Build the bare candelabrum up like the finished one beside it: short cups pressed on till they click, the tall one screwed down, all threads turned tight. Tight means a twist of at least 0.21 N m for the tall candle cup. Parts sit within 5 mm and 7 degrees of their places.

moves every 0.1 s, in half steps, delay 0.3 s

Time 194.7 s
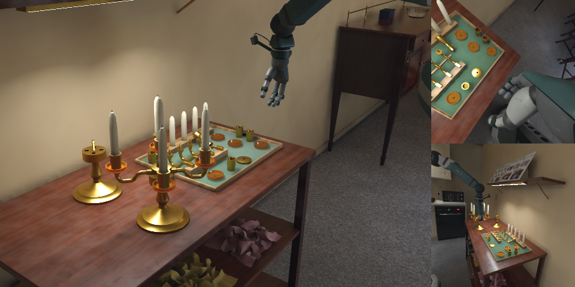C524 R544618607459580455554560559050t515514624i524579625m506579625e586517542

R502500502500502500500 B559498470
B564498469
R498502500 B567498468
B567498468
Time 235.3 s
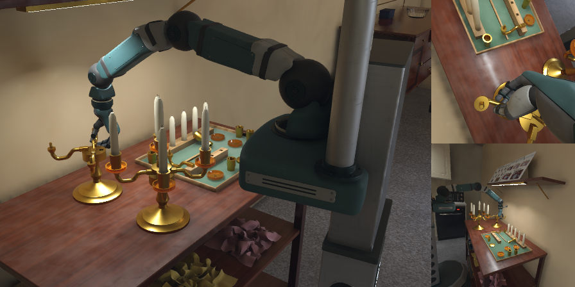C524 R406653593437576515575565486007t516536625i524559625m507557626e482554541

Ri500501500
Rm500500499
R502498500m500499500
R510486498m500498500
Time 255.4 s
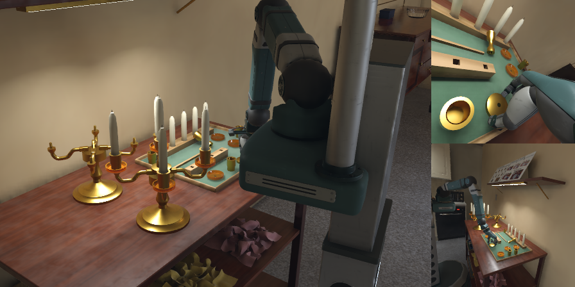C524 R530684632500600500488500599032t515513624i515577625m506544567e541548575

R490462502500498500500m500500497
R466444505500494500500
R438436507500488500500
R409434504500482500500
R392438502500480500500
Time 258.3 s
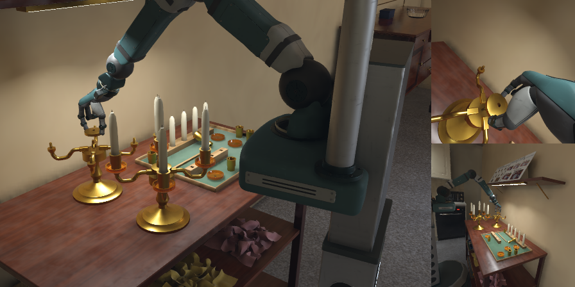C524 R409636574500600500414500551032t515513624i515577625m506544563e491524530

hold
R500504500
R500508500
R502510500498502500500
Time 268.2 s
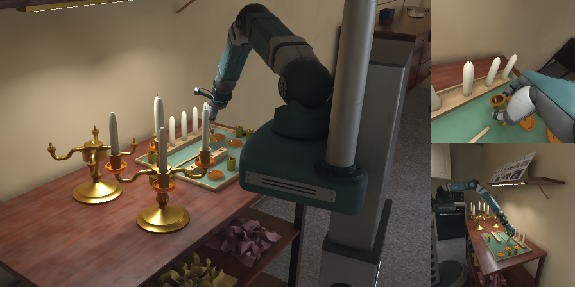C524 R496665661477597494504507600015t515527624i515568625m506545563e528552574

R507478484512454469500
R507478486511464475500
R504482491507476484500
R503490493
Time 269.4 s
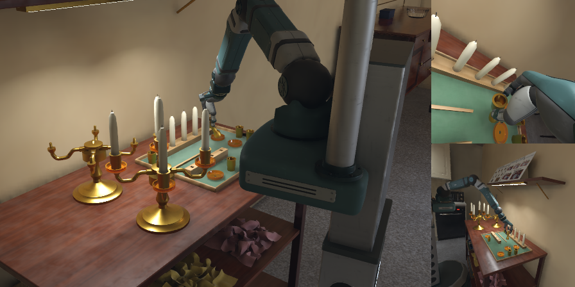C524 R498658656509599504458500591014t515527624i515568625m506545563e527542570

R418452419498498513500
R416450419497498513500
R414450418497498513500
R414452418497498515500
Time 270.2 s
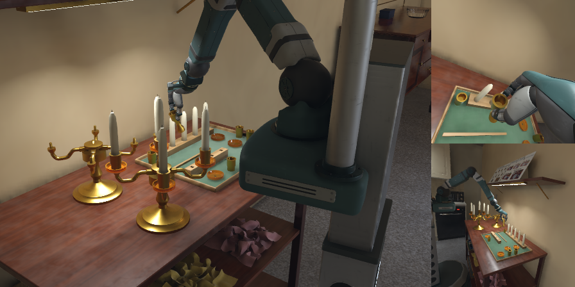C524 R463639623491600502454494589014t515527624i515568625m506545563e515521551

R411456416491496516500
R411458416491498514500
R411460414491498516500
R411462414489498517500
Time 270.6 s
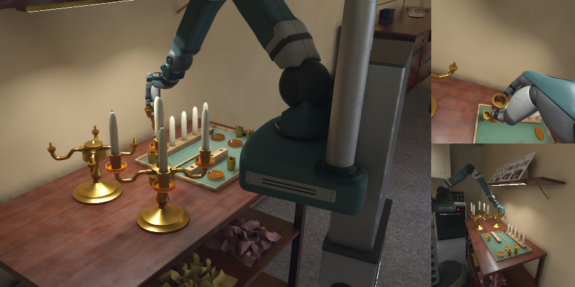C524 R447630608481598498454493588014t515527624i515568625m506545563e512516543

R411466412489498515500
R411474416489498515500
R416484419489498515500
R431500434490498512500
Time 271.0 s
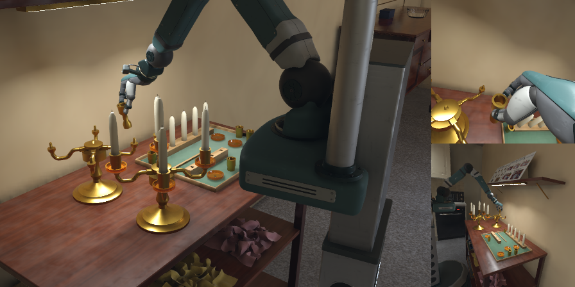C524 R428622591470595490453494588014t515527624i515568625m506545563e508512533

R456518456493500507500
R477522476495500505500
R490512490
hold
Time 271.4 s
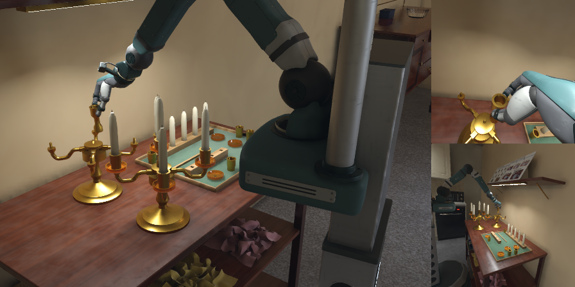C524 R412621575461591483452496588014t515527624i515568625m506545563e501513527

hold
hold
R502502500499504504500
R504506499494510511500
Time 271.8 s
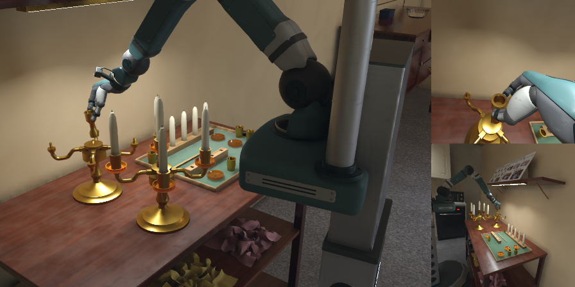C524 R410623574460590482452497588014t515527624i515568625m506545563e499514527

R506510499491514514500
R504512499492510512500
R502512502497506505500
R500512502498502502500
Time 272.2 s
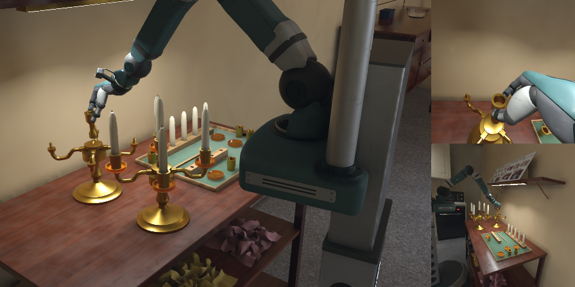C524 R411624573453586481458497591014t515527624i515568625m506545563e499515527

R500510500
R502510500
R502506500
hold
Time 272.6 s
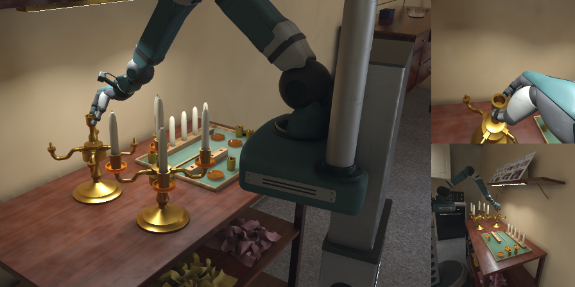C524 R410626574450585481461497592014t515527624i515568625m506545563e498516528

hold
R500502500t501512497i502487496
Rt500505499i501495499
Rt500499500i500501500
Rt500497500i500503500
Rt500495500i500504500
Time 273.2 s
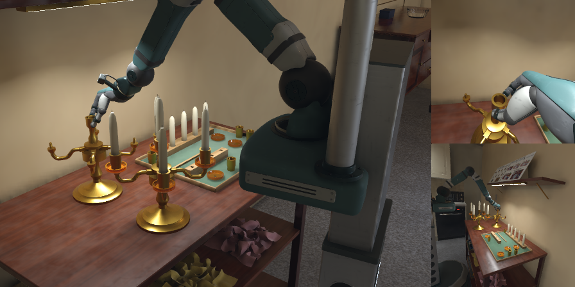C524 R411627573450585481461497592015t515527624i515569625m506545563e497517528

Rt500488500i500510500m500499505
Rt500491500i500507500m500498507
Rm500498508
Rm500500506
Rm500501504
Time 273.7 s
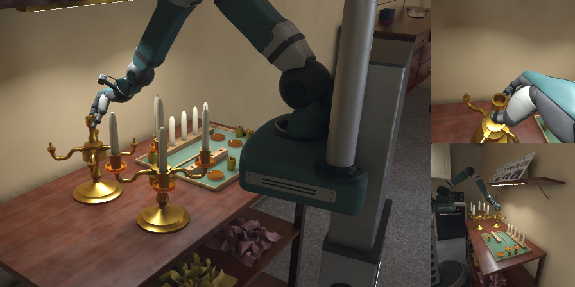C524 R411627573451585481461497592026t515519624i515576626m506544565e497517528

R500498500502498500500
R498496498515478483500
R493496497531454461500m500500501
R489496496541434449500
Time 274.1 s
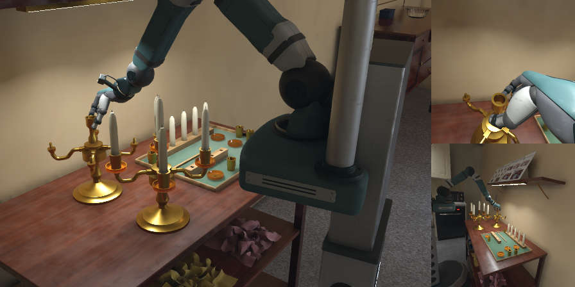C524 R411627573451585481460497592030t515516624i515578626m506544573e497517528

R489496496544424444500
R489496494542416445500i500499500
R490498492538414447500
R492500491537410450500
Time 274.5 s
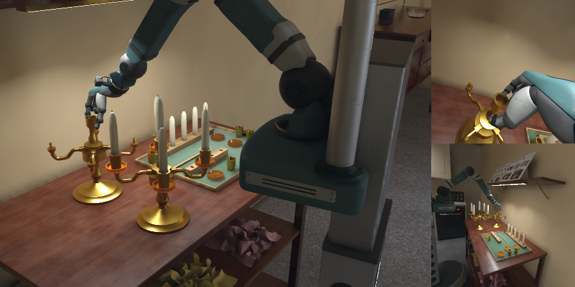C524 R410627573477596488435494575030t515516624i515578626m506544574e497517528

R494500493533408452500
R496502493530406455500
R498502492526404458500
R500502492524402458500
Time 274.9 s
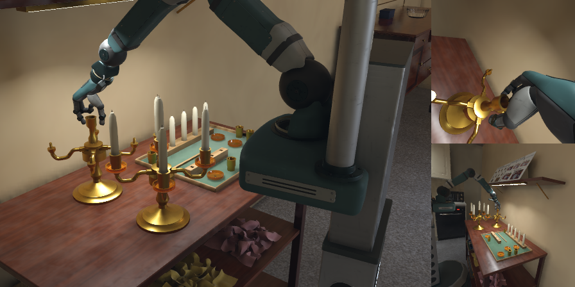C524 R410627573516598515403512522030t515516624i515578626m506544574e493520527

R501502494521400461500
R503502495515400464500
R505500497511398465500
R506500499507396466500
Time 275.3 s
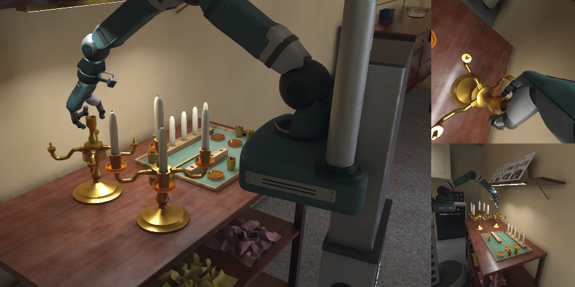C524 R410627573522584549419544462030t515516624i515578626m506544574e488525526

R506498501504396469500
R507498503499402474500
R505498505496414478500t500505500i500495500
R503500504495446487500
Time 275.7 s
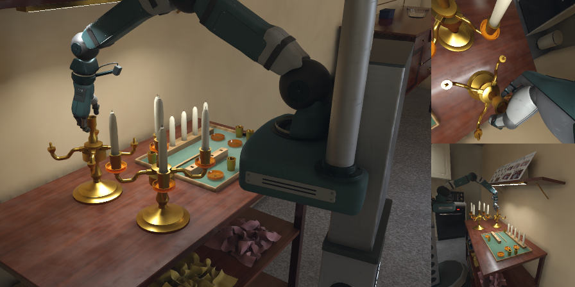C524 R410627573495576565487564424030t515516624i515578626m506544574e485530526

R500500502497478495500t500505500i500495500
Rt500504500i500494500
Rt500504500i500499500
Rt500501500i500497500
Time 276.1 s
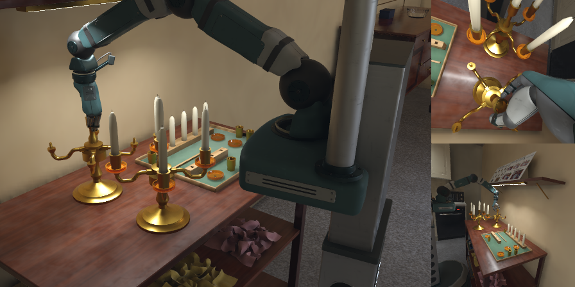C524 R410626573474580554534560428024t515519624i515574626m506544574e484533527

Rt500504499i500493498m500500499
Rt500508498i501489497m500500497
R500500500500502500500t501510498i502488497
R498500500500520500500t501510498m500500497
R496500499500540500500i501489498m500500497
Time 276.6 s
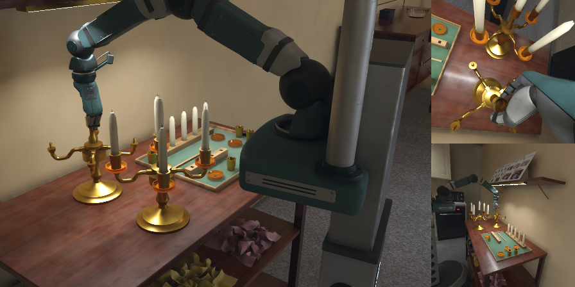C524 R410626573474580554535560428022t515521624i515572625m506544573e484533527

R492500500500568500500m500500497
R490500500500590500500m500500497
R488500502500602500500
R489500504500604502500m500500497
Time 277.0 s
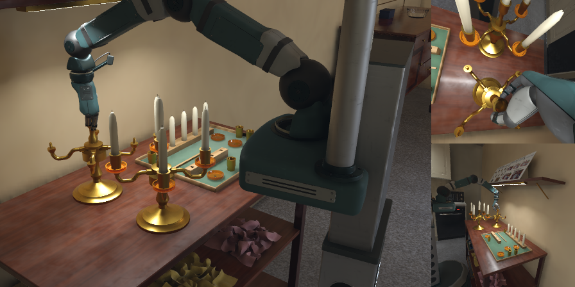C524 R410626573490580559514560421021t514522624i515572625m506544569e482536528

R491500506500606502500
R491500508500606502500m500500497
R492500512500608500500
R495500513500610500500
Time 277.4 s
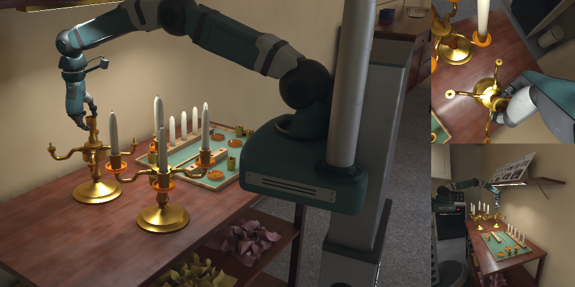C524 R409626572534580550456560433021t515522624i515572625m506544566e479545530

R497500513500610500500m500501499
R501500514500610502500
R503500514500610500500
R505500513500610500500
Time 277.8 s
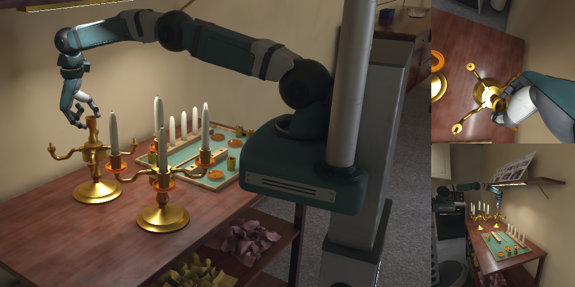C524 R408626573559580511422560485021t515522624i515572625m506544564e477555534

R509500513500610500500
R510500510500608500500
R512500508500608500500
R513500505500608500500
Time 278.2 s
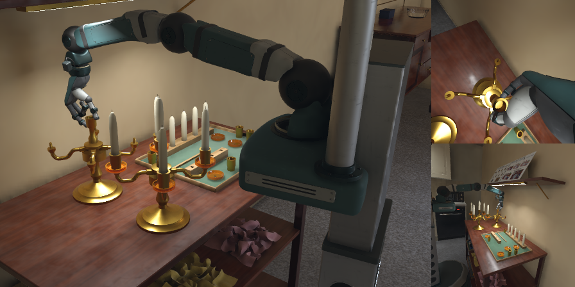C524 R409626574549580465435560547021t515522624i515571625m506545563e480552537

R513500503500608500500
R513500502500606500500
R512500500500604500500
R511500496500602500500
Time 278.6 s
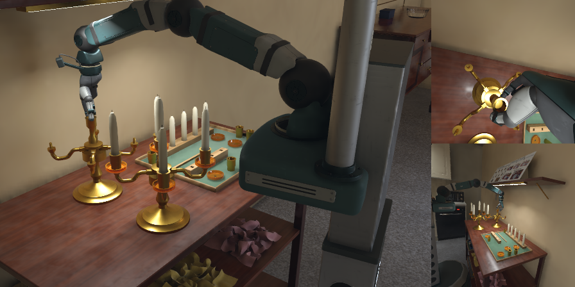C524 R409626574509580441488560579021t515522624i515571625m506545563e484542537

R511500494500602498500
R509500492500602498500
R509500492500600500500
R506500491500596500500
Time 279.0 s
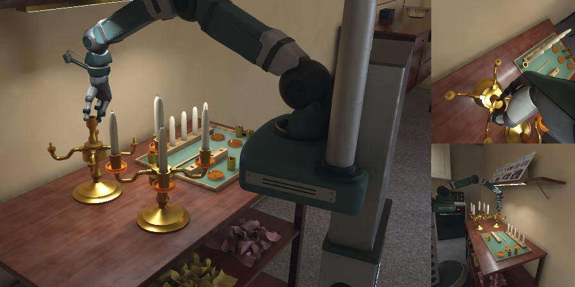C524 R410626574465580451545560566021t515521624i515571625m506545563e487533535

R504500491500580500500
R501500494500560500500t501509499i501492499
R499500496500534498500t500503500i500497500
Rt500499500i500501500
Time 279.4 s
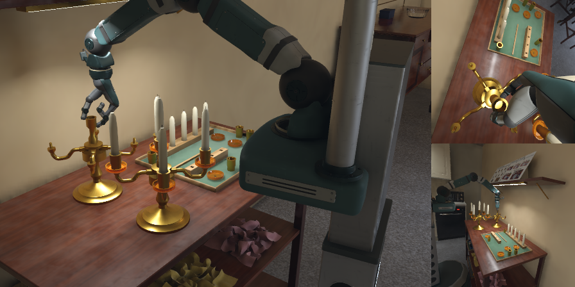C524 R410627574443580480575560527022t515521624i515571625m506545563e488530532

Rt500497500i500502500
R500500500t500495500i500504500
hold
hold
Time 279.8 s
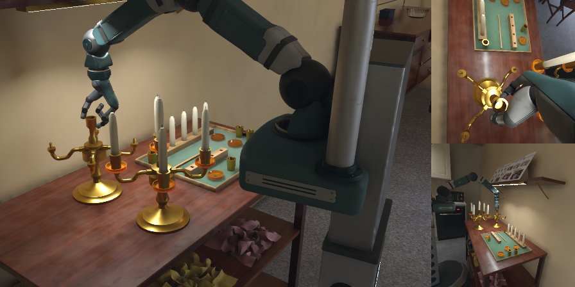C524 R410627573441580492579560511025t515519624i515573625m506545563e488529531

Ri500502500m500499504
Rm500500506
Rm500500506
Ri500501500m500500506
Rm500499505
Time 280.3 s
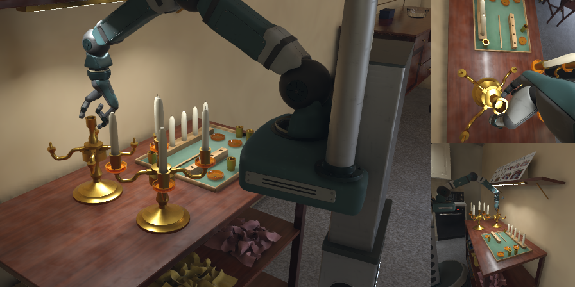C524 R410626573441580492579560511029t515516624i515577625m506544565e488529531

hold
Rm500500502
hold
R500500500500498500500
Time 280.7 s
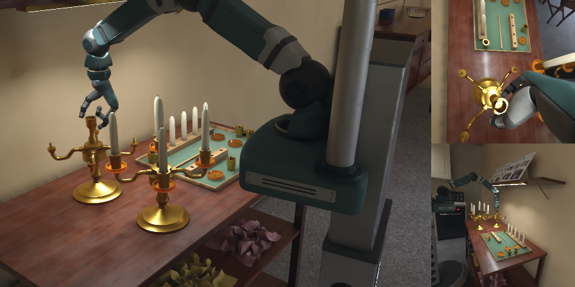C524 R410626573441580492579560511030t515516624i515578625m506544573e488529531

R500500500500482500500
R498502502500460500500
R497502507500434502500
R496500509500414502500
R493498507500404500500
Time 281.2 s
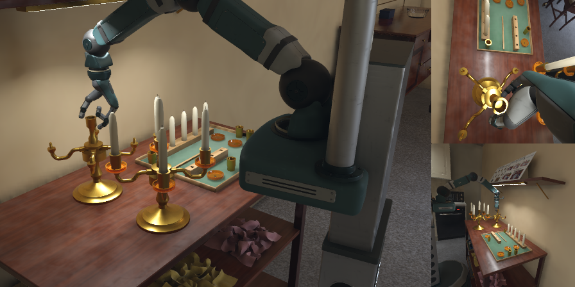C524 R410627573442580483577560522030t515516624i515578625m506544574e488529531

R493500506500400500500
R491500506500400500500
R491500504500398500500
R490500502500396500500
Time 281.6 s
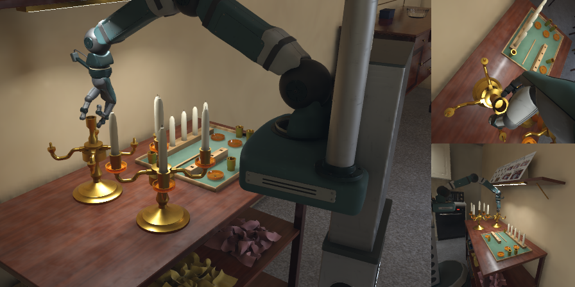C524 R410627573461580454552560561030t515516624i515578625m506544574e488532534

R490500500500396502500
R489500496500394502500
R489500494500394500500
R491500494500392500500
